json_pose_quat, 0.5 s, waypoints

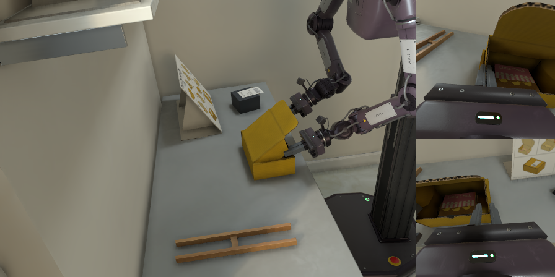R 365 -69 116, 86 15 -48, 17 -99 -1, 18. L 363 142 93, 95 20 -25, 22 -97 5, 2. Base. Camera 474 1177 850, 13 -83 -54, -99 -8 -13
{"right": {"position": [0.365, -0.069, 0.116], "rotation": [0.048, -0.859, -0.072, -0.505], "gripper": 0.018}, "left": {"position": [0.363, 0.142, 0.093], "rotation": [0.046, -0.785, -0.105, -0.609], "gripper": 0.002}, "base": [0.000, 0.000, 0.000]}

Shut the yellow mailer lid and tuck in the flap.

{"right": {"position": [0.311, -0.051, 0.203], "rotation": [0.036, -0.904, -0.084, -0.417], "gripper": 0.000}, "left": {"position": [0.362, 0.142, 0.094], "rotation": [0.047, -0.782, -0.106, -0.613], "gripper": 0.001}, "base": [0.000, 0.001, 0.000]}
